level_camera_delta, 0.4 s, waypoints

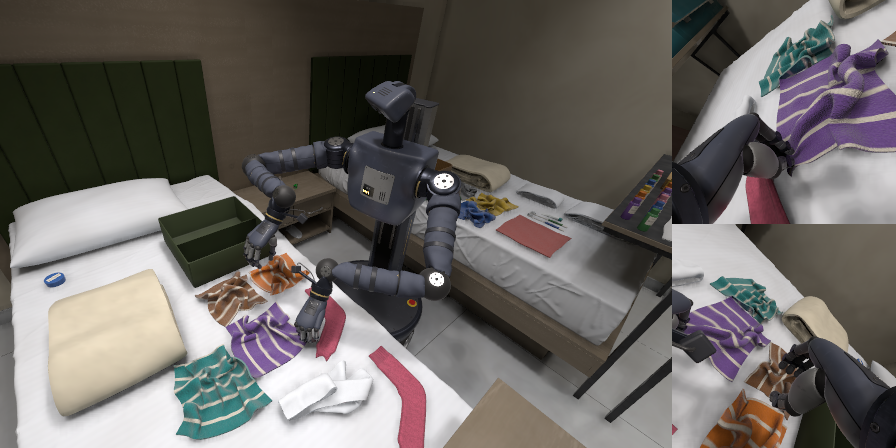R -185 695 787, 0 100 0, -64 0 -77, 36, tips 15 21 124, 21 72 125, 4 72 125, -12 73 122, -28 75 109. L -38 844 619, 0 100 0, 44 0 90, 0, tips 15 -38 125, 22 -51 126, 4 -48 126, -13 -47 122, -27 -49 110. Base. Camera 1437, 4 56 83, 100 -7 0

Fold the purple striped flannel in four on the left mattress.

R503511489t500500499i500500500m500500501r500500500l500500500 L501487500500504500500t505456474i496525487m501513493r500500500l500500500 B500500500
